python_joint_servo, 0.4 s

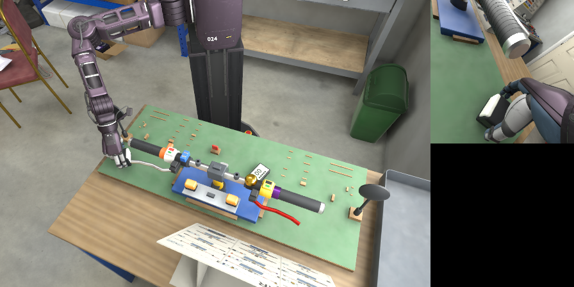R joints 99 79 -125 96 77 -36 20, 455 -410 903, -14 -2 -99, 99 6 -14, 68, tips 12 -1 104, 20 80 105, 5 80 105, -8 34 55, -18 33 50. Torso joints 704. Base. Camera 1063 -110 1725, -59 4 -80, 12 99 -5
arm.servo_j([1.726, 1.381, -2.187, 1.673, 1.349, -0.627, 0.354])
arm.gripper.move(0.068)
arm.move_thumb(0.012, -0.001, 0.104)
arm.move_index(0.020, 0.080, 0.105)
arm.move_middle(0.005, 0.080, 0.105)
arm.move_ring(-0.008, 0.034, 0.055)
arm.move_little(-0.018, 0.033, 0.050)
torso.move(0.704)
base.move(0.000, 0.000, 0.000)

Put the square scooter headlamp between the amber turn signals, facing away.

arm.servo_j([1.715, 1.376, -2.189, 1.666, 1.348, -0.613, 0.354])
arm.gripper.move(0.061)
arm.move_thumb(0.012, 0.005, 0.104)
arm.move_index(0.020, 0.075, 0.105)
arm.move_middle(0.005, 0.075, 0.105)
arm.move_little(-0.018, 0.033, 0.049)
